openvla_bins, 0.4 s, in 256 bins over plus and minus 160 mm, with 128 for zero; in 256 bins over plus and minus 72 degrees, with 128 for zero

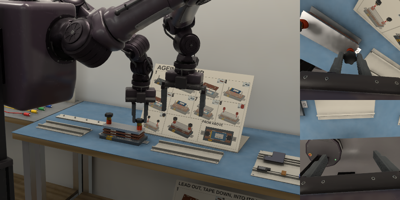R 102 30 1206, -4 96 27, 94 13 -32, 110. L -40 73 1450, -4 96 27, 100 2 9, 31. Base. Camera 549, 4 -96 -27

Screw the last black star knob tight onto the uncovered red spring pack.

128 128 128 128 128 128 255 128 128 128 124 210 150 53 128 128 128
